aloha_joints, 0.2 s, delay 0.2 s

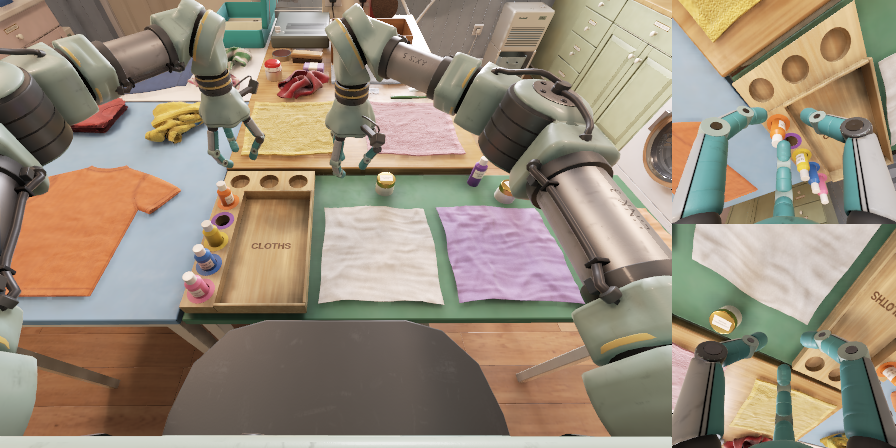R joints 90 8 -82 63 -134 119 105, 594 -25 140, 0 0 -100, 1 100 0, 44, tips 0 -30 147, 26 15 147, -26 15 146. L joints 96 27 -97 64 -118 107 -89, 625 220 140, 0 0 -100, -1 -100 0, 44, tips 0 30 147, 26 -15 147, -26 -15 147. Torso joints 325. Base. Head 0 52. Camera 103 2 552, 62 0 -79, 0 -100 0
[1.681, 0.480, -1.691, 1.119, -2.055, 1.874, -1.547, 0.31, 0.000, 0.030, 0.147, 0.026, -0.015, 0.147, -0.026, -0.015, 0.147, 1.562, 0.137, -1.436, 1.105, -2.342, 2.075, 1.839, 0.31, 0.000, -0.030, 0.147, 0.026, 0.015, 0.147, -0.026, 0.015, 0.146, 0.325, 0.000, 0.000, 0.000, 0.001, 0.900]

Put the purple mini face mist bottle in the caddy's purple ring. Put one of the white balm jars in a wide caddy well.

[1.680, 0.481, -1.691, 1.118, -2.054, 1.873, -1.549, 0.31, 0.000, 0.031, 0.147, 0.027, -0.015, 0.147, -0.027, -0.015, 0.147, 1.562, 0.134, -1.437, 1.102, -2.342, 2.075, 1.838, 0.31, 0.000, -0.030, 0.146, 0.027, 0.015, 0.147, -0.026, 0.015, 0.146, 0.325, 0.001, -0.125, 0.002, 0.000, 0.900]
